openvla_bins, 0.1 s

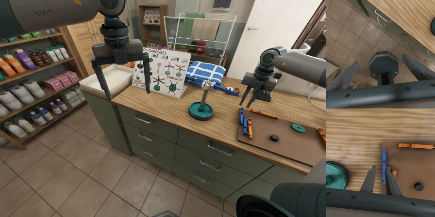R 458 -25 679, 0 74 67, 81 39 -43, 25. L -125 -58 443, 0 74 67, 96 -20 22, 128. Base. Camera 540, 0 -74 -67

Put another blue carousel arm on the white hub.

129 131 131 128 126 126 50 128 128 128 128 128 128 255 128 128 128
